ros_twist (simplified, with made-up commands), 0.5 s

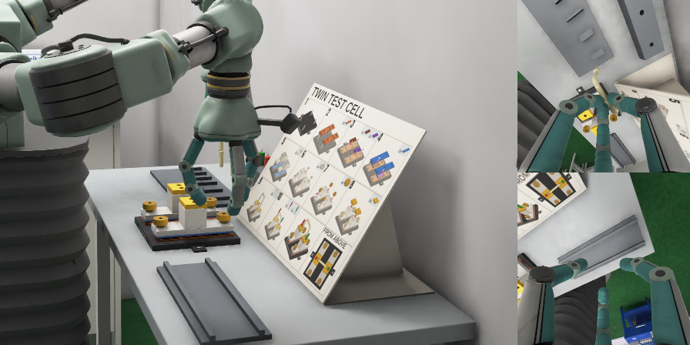R 361 -410 170, 0 0 -100, -86 -52 0, 55, tips 0 -36 146, 31 18 147, -31 17 147. L 491 26 172, 1 0 -100, 100 1 1, 3, tips 0 14 146, 6 -4 145, -5 -4 146. Base. Camera 10 -1537 535, 32 91 -27, 95 -32 4

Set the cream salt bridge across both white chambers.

right_twist: {linear: {x: 0.000, y: -0.001, z: 0.000}, angular: {x: 0.00, y: 0.00, z: 0.00}}
right_gripper: {position: 0.055}
right_thumb: {thumb_x: 0.000, thumb_y: 0.000, thumb_z: 0.000}
right_index: {index_x: 0.000, index_y: 0.000, index_z: 0.000}
right_middle: {middle_x: 0.000, middle_y: 0.000, middle_z: 0.000}
left_twist: {linear: {x: -0.158, y: -0.158, z: 0.033}, angular: {x: 0.00, y: 0.00, z: -0.02}}
left_gripper: {position: 0.000}
left_thumb: {thumb_x: 0.000, thumb_y: 0.000, thumb_z: 0.000}
left_index: {index_x: 0.000, index_y: 0.000, index_z: 0.000}
left_middle: {middle_x: 0.000, middle_y: 0.000, middle_z: 0.000}
cmd_vel: {linear: {x: 0.000, y: 0.000}, angular: {z: 0.000}}
